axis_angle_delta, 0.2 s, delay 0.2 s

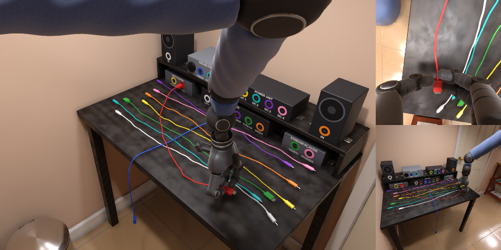R 220 -844 47, -4 -10 -99, 75 -66 3, 10, tips 0 -20 158, 15 7 160, -15 18 160. Base. Camera -411 -650 775, 80 -10 -60, -12 -99 1

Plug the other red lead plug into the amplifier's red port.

position: 7.1 -0.3 4.4; rotation: 0.07 0.03 1.00 11.9; gripper: 0.0; thumb: 0.0 1.6 -1.0; index: 0.0 -1.2 -0.7; middle: 0.0 -1.5 -0.7
